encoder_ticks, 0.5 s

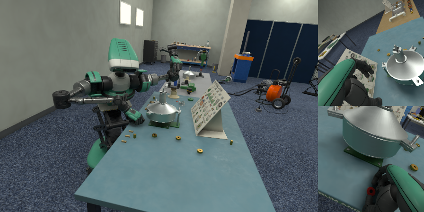R joints 105 54 -85 123 85 -51 30, 475 -16 -4, -21 22 -95, 70 72 1, 16, tips 17 25 106, 17 68 107, 6 43 75, -10 40 66, -22 39 60. L joints 154 84 -72 117 107 -97 31, 416 299 312, 12 -12 -98, -97 19 -15, 59, tips 15 -10 125, 24 -84 125, 7 -84 125, -10 -40 66, -22 -39 60. Torso joints 78. Base. Camera 1501 -558 598, -76 53 -37, 54 84 8
3243,2663,1083,3452,3020,1471,2385,16,17,25,106,17,68,107,6,43,75,-10,40,66,-22,39,60,3797,3008,1230,3381,3270,945,2399,59,15,-10,125,24,-84,125,7,-84,125,-10,-40,66,-22,-39,60,78,0,0,2048

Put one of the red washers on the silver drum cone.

3250,2663,1069,3451,3019,1480,2386,14,17,28,107,17,66,108,6,44,75,-11,40,66,-21,40,59,3796,3008,1229,3381,3270,946,2399,59,15,-10,125,24,-84,125,6,-83,125,-10,-40,66,-21,-40,59,78,0,0,2048
